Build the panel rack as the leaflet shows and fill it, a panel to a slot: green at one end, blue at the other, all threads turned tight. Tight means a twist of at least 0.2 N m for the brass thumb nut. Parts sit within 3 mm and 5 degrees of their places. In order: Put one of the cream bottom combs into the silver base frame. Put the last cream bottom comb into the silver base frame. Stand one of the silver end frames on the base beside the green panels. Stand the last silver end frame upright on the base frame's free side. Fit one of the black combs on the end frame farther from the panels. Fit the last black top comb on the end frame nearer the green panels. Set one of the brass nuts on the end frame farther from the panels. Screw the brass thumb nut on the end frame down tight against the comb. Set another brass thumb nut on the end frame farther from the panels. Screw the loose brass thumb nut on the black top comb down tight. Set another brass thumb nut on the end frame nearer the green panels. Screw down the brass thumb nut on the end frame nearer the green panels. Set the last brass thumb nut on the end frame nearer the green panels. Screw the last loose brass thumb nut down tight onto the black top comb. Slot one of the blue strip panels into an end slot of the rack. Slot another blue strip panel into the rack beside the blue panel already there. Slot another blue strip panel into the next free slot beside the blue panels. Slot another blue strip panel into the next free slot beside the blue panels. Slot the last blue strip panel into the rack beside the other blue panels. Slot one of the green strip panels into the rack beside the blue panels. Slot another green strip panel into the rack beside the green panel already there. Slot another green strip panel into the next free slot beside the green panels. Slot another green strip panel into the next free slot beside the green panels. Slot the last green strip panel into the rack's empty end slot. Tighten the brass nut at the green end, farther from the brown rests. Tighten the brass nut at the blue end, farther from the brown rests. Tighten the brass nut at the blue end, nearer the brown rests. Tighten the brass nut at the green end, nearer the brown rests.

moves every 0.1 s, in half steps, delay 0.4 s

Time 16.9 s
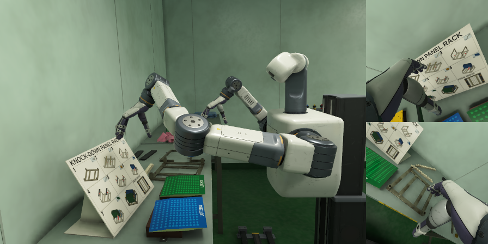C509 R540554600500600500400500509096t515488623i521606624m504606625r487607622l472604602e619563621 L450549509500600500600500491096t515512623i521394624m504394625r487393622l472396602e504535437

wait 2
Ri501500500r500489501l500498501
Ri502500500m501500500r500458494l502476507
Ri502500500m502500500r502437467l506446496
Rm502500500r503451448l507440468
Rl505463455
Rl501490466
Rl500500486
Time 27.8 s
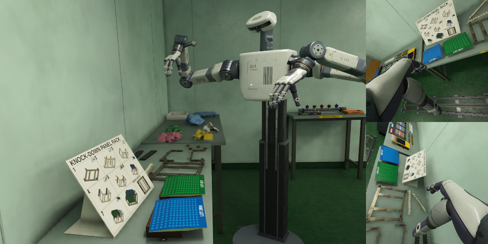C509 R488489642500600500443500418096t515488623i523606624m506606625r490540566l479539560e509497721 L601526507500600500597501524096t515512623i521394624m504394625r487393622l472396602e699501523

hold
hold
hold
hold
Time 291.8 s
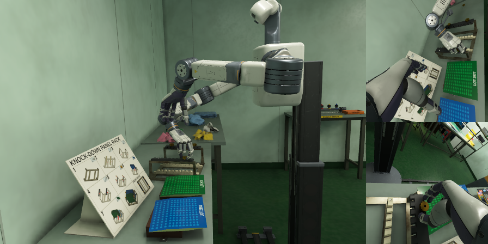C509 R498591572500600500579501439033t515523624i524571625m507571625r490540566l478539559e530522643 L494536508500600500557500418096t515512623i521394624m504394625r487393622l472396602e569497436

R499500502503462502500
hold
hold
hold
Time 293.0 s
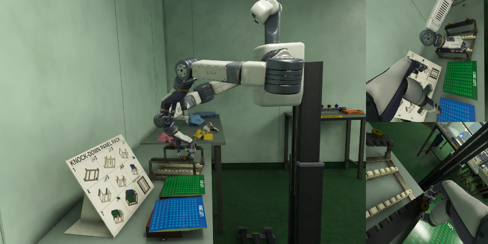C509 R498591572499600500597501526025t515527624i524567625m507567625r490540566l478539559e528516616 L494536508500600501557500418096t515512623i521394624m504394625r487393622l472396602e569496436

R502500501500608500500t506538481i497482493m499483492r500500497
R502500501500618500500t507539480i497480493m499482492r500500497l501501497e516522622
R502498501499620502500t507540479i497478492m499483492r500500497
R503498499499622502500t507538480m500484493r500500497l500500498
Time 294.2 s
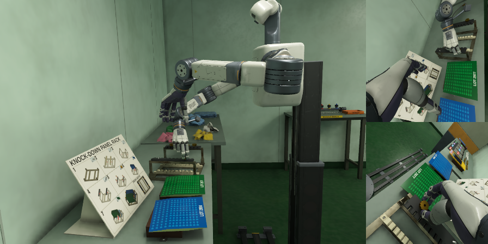C509 R498591573501600502500502400017t513531624i524565625m506561624r490541558l479541552e536522661 L494536508500600501557500418096t515512623i521394624m504394625r487393622l472396602e569497436

R504502498500592500500t504517495m500495498
R502502497499604502500
R501500498501614503500t505518494i498488496m500495498
R499500497502620501500e521574420
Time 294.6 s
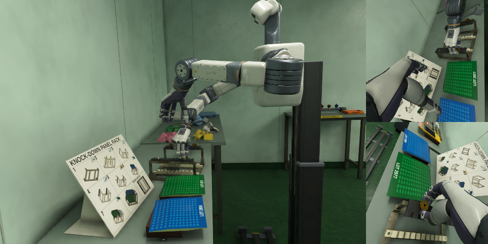C509 R498591572501600501450501414018t514530624i524566625m506562625r490542556l478542551e540523667 L494536508500600500557500418096t515512623i521394624m504394625r487393622l472396602e569497436

R498500499502622501500
R497500498503622502500t504520493i498488496
R498500499503620502500t503521493i498487496e509542380
R497500501503584502500t503523492m500496499
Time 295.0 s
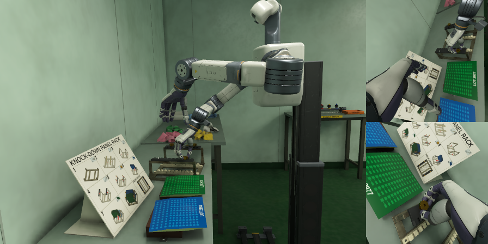C509 R499591572501600499405501468017t515531624i524565625m506561624r490543556l478542551e547537662 L494536508500600500557500418096t515512623i521394624m504394625r487393622l472396602e569497436

R496500502502538501500t504524491i498487496
Rt505523492i498488496
R496500502502502501500t506521493
R496500502t505520494i498489497m500497499
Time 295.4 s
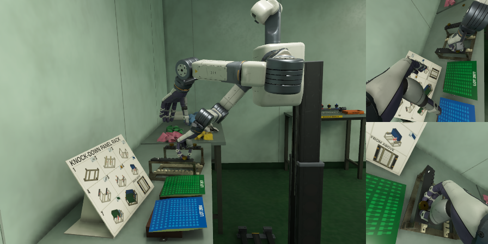C509 R499591572500600499412501547017t515530624i524564625m506560624r490543556l478542551e550548641 L494536508500600500557500418096t515512623i521394624m504394625r487393622l472396602e569496436

Rt505518494i498490497m500498499
Rt504517494i499491497m500499499
R494500501500496500500t502509498i499495499m500499500
R494500501500492500500t500500501i500499500m500499500
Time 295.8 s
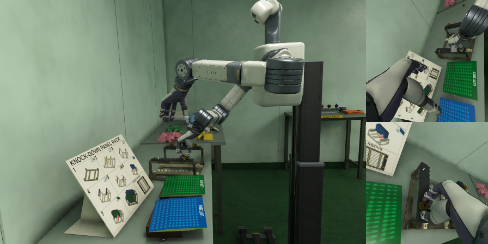C509 R499591572500600499416500555017t514530624i523564625m506560624r490543556l478542551e550550636 L494536508500600500557500418096t515512623i521394624m504394625r487393622l472396602e569496436

R494500501500464500500t500498500i500502500m500502500
R496500499500420500500t500497500i500505500m500504500
R497500501500388500500t500495499i500507500m500509500r500499502l500499501e488456610
R501498503500374500500t501496499i500504500m500508500r501497503l501497503
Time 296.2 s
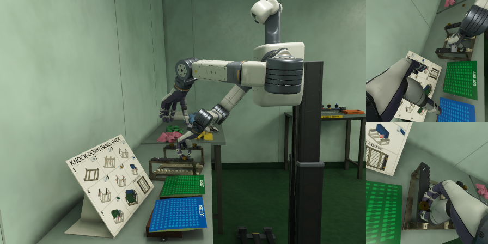C509 R499591572500600499415500553019t514529624i524565625m506561624r490543556l478542551e550549636 L494536508500600501557500418096t515512623i521394624m504394625r487393622l472396602e569496436

R502496501500370500500t501497500m500505501r500498506l500499504
R503496499500372500500t501499500r500499504l500499503e475420582
R501498498499380502500l500501504
R500498500497398501500t500501500r500500502l501499504
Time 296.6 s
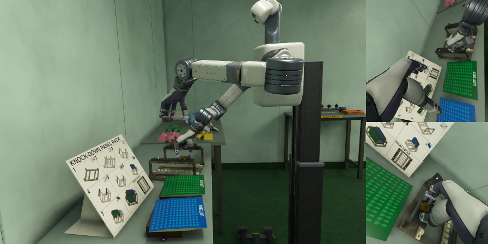C509 R498591572501600500400501501030t514524624i524570625m506567624r490542557l478541552e549545649 L494536508500600501557500418096t515512623i521394624m504394625r487393622l472396602e569496436

R500498500498410499500r500500502l501499504
R497496501498418499500r500500502
R497498501498422499500r500500502
R498498499497424501500r500500502
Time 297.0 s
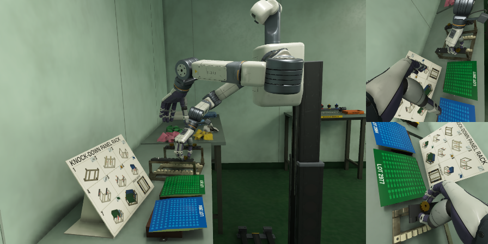C509 R499591572500600501433501426033t515522624i524571625m506570625r490540562l478540556e544531666 L494536508500600500557500418096t515512623i521394624m504394625r487393622l472396602e569496436

R499500497497420501500
R498498499500408500500e488528443
R501500498500394500500
R503500499498382499500
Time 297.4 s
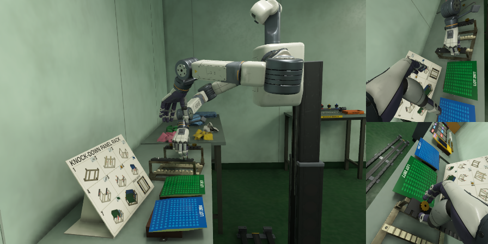C509 R498591572501600501482501402033t515523624i524571625m506570625r490540565l479539560e537519665 L494536508500600500557500418096t515512623i521394624m504394625r487393622l472396602e569497436

R501500498498376499500
R499500497500374500500
R500502500502372501500e474472364
R500502500502374501500
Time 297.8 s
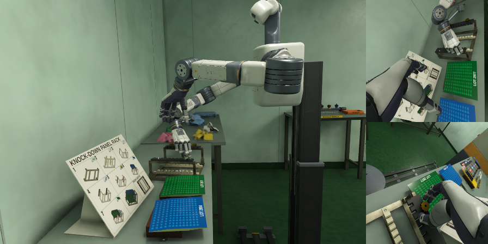C509 R498591572500600501546501411033t515523624i524571625m506570625r490540566l479539560e534522655 L494536508500600500557500418096t515512623i521394624m504394625r487393622l472396602e569496436

R499500502502376501500
R499500502503416502500
R498498503503462502500
hold
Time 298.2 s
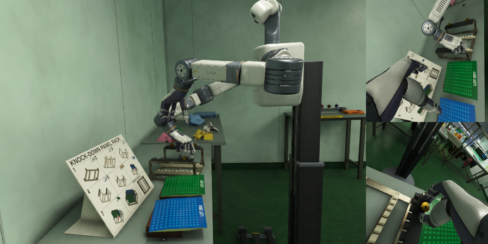C509 R499591572500600499597500478033t515523624i524571625m506570625r490540566l479539560e528520631 L494536508500600500557500418096t515512623i521394624m504394625r487393622l472396602e569496436

hold
hold
hold
R499502497t500504500i500496500m500495500
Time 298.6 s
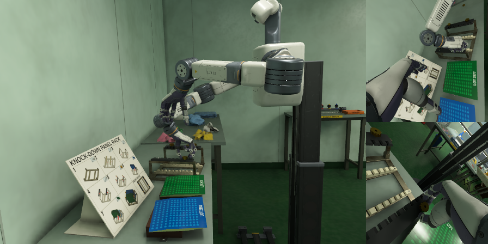C509 R499591572500600500597500526033t515523624i524571625m506570625r490540566l479539560e528517616 L494536508500600501557500418096t515512623i521394624m504394625r487393622l472396602e569496436

hold
Rt500504500i500496500m500495500
R500500500500504500500t500504500i500496500m500496500
R500500500500530500500t500504500i500496500
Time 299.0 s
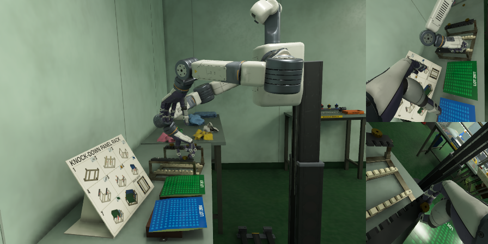C509 R499591572500600500597500526032t515523624i524570625m506570625r490540566l479539560e528517616 L494536508500600500557500418096t515512623i521394624m504394625r487393622l472396602e569496436

R500500500500560500500t500499500i500501500m500499500e495506543
R499500502500588500500t501516495i499494498m500493497r500500499l500500499
R497500501500606500500t504532487i498486495m499485493r500500497l501500497
R499500502500616500500t506540481i497481493m499482491e514522621
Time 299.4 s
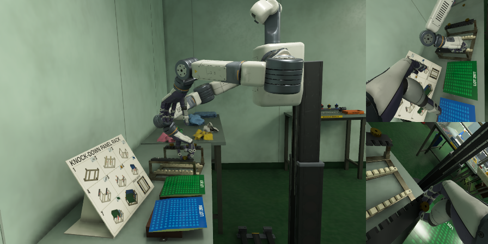C509 R499591572500600500597500523022t515527624i524565625m506564625r490540566l479539560e528517615 L494536508500600500557500418096t515512623i521394624m504394625r487393622l472396602e569496436

R502500501500620500500t506537483r500500497l501501497
R502498501497622501500i497479492m500484492r500500497l501500497e534516632
R503498499497620501500t506533485i498481493m500486493l500500498
R503500499497610501500t506529488i498485495m500488495r500500497l500500498
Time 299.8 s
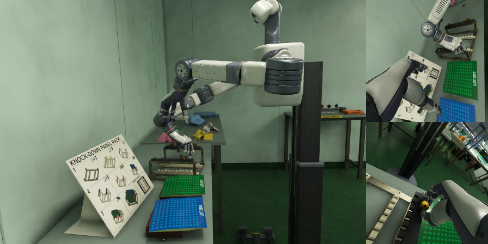C509 R498592572500600501592501462017t514531623i524565625m505561624r490540564l479539558e528520628 L493536508500600501557500418096t515512623i521394624m504394625r487393622l472396602e569496436

R501500498499602502500t506523492i498488497m500491497l500500498
R501500498500590500500t505517495i498491498m500494498r500501497l500501498
R503500499500582500500t504512497i498493498m500496499l500501498
R504500498499576502500t503508498i498494498m500498499
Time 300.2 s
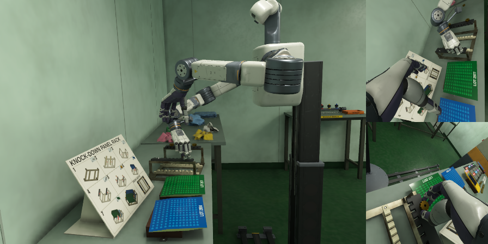C509 R498592572500600501535501406016t513531623i524564625m506561624r490540560l479539555e534523652 L494536508500600501557500418096t515512623i521394624m504394625r487393622l472396602e569496436

R504500498499576502500t503507499i499495499r500501499l500501499
R504500498499582502500t503509498i499494498
R501500498500590500500t503515495i499491497m500495498r499502499
R501500498499602502500t504517495i498490497m500494498
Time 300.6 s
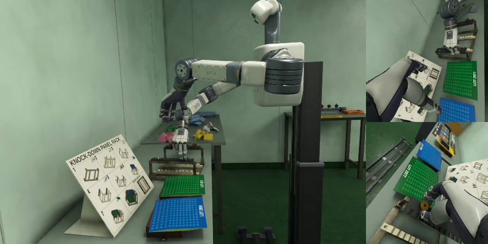C509 R498591572501600501474501403018t515530624i524565625m506561625r490541557l478540552e538522664 L494536508500600501557500418096t515512623i521394624m504394625r487393622l472396602e569496436

R499500497501612503500t504518494i498489497m500493497e530578445
R499500497502618501500t504521493i498487496m500492497
R498500496502622501500l500501499e512564401
R497500498502622501500t503520493
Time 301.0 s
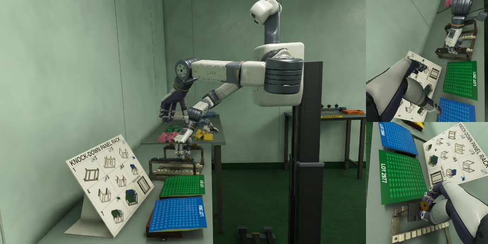C509 R498592572502600500425501433018t515530624i524565625m506561625r490542556l478541551e544530666 L494536508500600500557500418096t515512623i521394624m504394625r487393622l472396602e569496436

R498500499503618502500m500494497
R499498502503588502500t504519494i498490497m500496498
R499498502503546502500e501506452
Rt504518494m500496499
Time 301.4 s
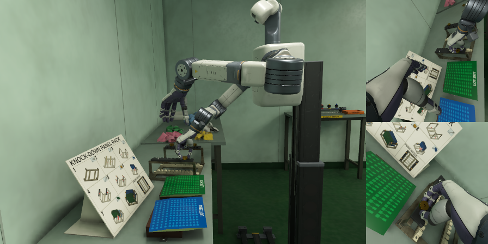C509 R498592572501600498400501508017t515530624i524564625m506560624r490543556l478542551e549544653 L494536508500600500557500418096t515512623i521394624m504394625r487393622l472396602e569497436

Ri499491497
Rt504517495m500497499
R496500499
R496500499500496500500t502510498i499495499m500498500
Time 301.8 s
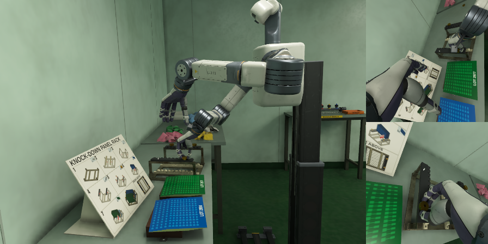C509 R499592572500600499416500555018t515529624i524564625m506560624r490543556l478542551e551550636 L494536507500600501557501418096t515512623i521394624m504394625r487393622l472396602e569497436

R496500499500492500500t500501500i499500500m500499500
R496498499500468500500t500498500i500502500m500502500
R496498499501426498500t500497500i500504500m500505500
R497498501500390500500t500495499i500507500m500510500r500499502l500499501e488460606
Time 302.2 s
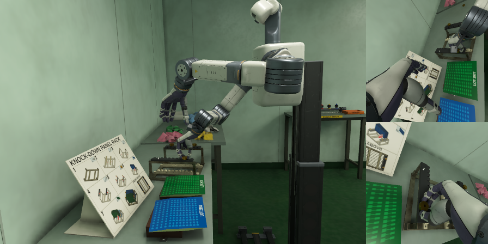C509 R499592572500600499416500555018t515529624i524564625m506560624r490543556l478542551e551550636 L494536508500600500557500418096t515512623i521394624m504394625r487393622l472396602e569496436

R501500503500376500500t500496499i500504500m500509500r500500504l500499503
R502498501500372500500t500497500i500502500r500499503l500499504e483432607
R503498499498372499500t500500501m501502500r500498506l501499503
R501498498498380499500l502497504
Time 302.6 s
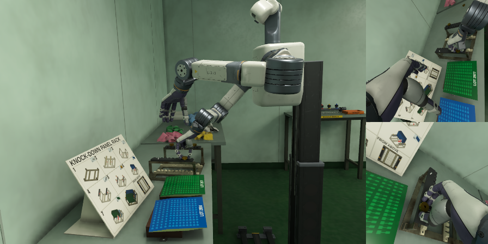C509 R498591572501600500403501524025t515525625i524567625m506564625r490543556l478542551e550548642 L494536508500600501557500418096t515512623i521394624m504394625r487393622l472396602e569496436

R500498500497394501500r500499505e462416535
R498498499497408501500i500501500r500500502l501499503
R497498501498418499500r500500502
R497498501498422499500
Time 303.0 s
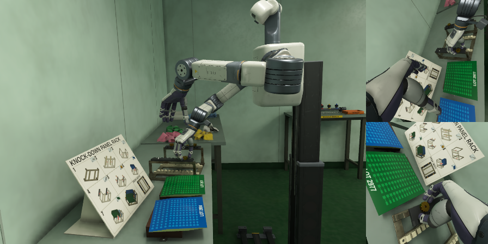C509 R499591572501600501419501441034t515522625i524570625m506571625r490540562l478540555e546536662 L494536508500600500557500418096t515512623i521394624m504394625r487393622l472396602e569497436

R498498499498424499500l500500501
R499498497498422499500
R499498497500410500500
R501500498500396500500l500501501
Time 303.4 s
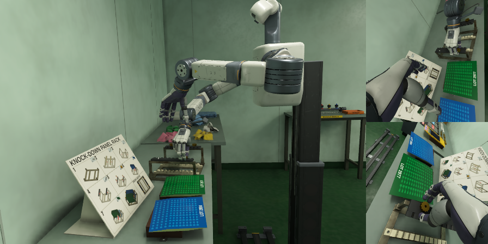C509 R498591572501600501469501405033t515523625i524571625m507571625r490540566l479539558e539521666 L494536508500600500557500418096t515512623i521394624m504394625r487393622l472396602e569496436

R501500498498386499500
R501502498498378499500
R501502498500374500500e468482369
R500500500500372500500
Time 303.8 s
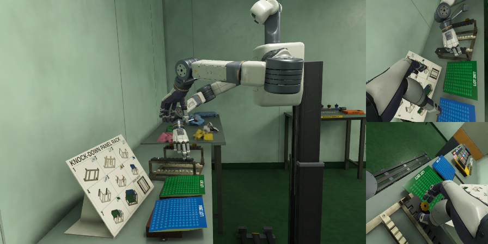C509 R498591572500600501527501404033t515523625i524571625m507571625r490540566l479538559e535520659 L494536508500600500557500418096t515512623i521394624m504394625r487393622l472396602e569496436

R499500502502372501500
R502500501502376501500
R499500502502412501500
R499500502503458502500
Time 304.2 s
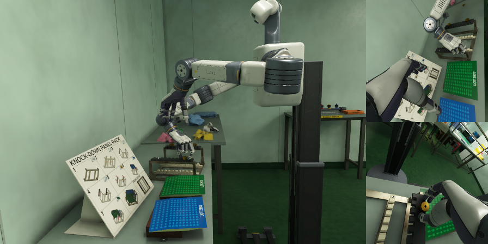C509 R498591572500600500589500455033t515523625i524571625m507571625r490540566l479539560e529520637 L494536508500600500557500418096t515512623i521394624m504394625r487393622l472396602e569496436

R498502503
R498502503502498501500
hold
hold
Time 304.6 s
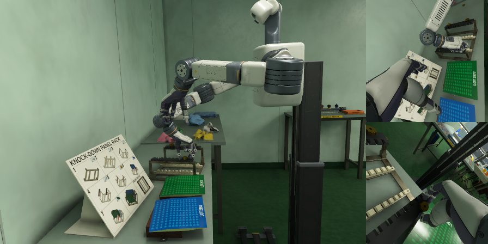C509 R499591571500600499597500523033t515523625i524571625m507571625r490540566l479539560e528517616 L494536507500600500557500418096t515512623i521394624m504394625r487393622l472396602e569497436

Rt500507499i500496500m500496500
R500500500
Ri500496500m500496500
R499500502500506500500t500501500i500496500m500496500
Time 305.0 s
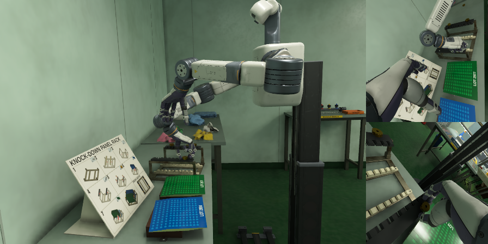C509 R498591572500600500597500526033t515523625i524571625m507571625r490540566l479539560e528516615 L494536508500600500557500418096t515512623i521394624m504394625r487393622l472396602e569496436

R500500500500530500500t500498500i500496500m500496500
R500500500500560500500t501506498i499498499m500497499l500500499
R499500502500588500500t503524492i498491497m499490496r500501498l500500498e499514577
R499500502500608500500t505537484i498484494m499484492r500500497l501500497
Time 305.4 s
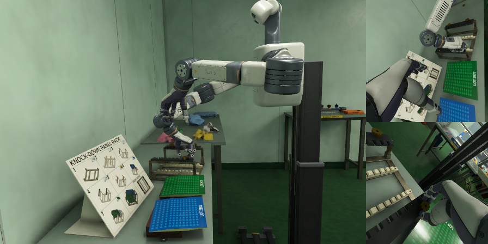C509 R498591572500600500597500525023t515528624i524567625m507567625r490540566l479539560e528516615 L494536508500600500557500418096t515512623i521394624m504394625r487393622l472396602e569496436

R499500502500618500500t505539481i498481493m499482491r500500497
R502500501497622501500t505538480i497480492m499481490r500500497l501501497e524520632
R502500501497620501500t505537481m499481491r500500497
R500500500499618502500t504535483i496482493m499482491r500500497l500500498
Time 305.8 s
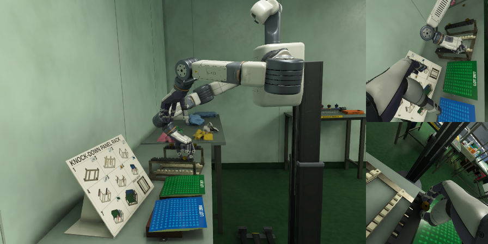C509 R498592572500600501598501481019t515531623i523565625m506565625r490540565l478539558e528518623 L494536508500600501557500418096t515512623i521394624m504394625r487393622l472396602e569497436

R500500500500610500500t504532486i497483494m499483493r500500497l500500498
R498500499499602502500t503527489i497486495m499486494l500500498
R498500499499592502500t502523491i498487496m500488495r500501497l500501498e521486558
R497500501499584502500t502521492i498488496m500489495l500501498
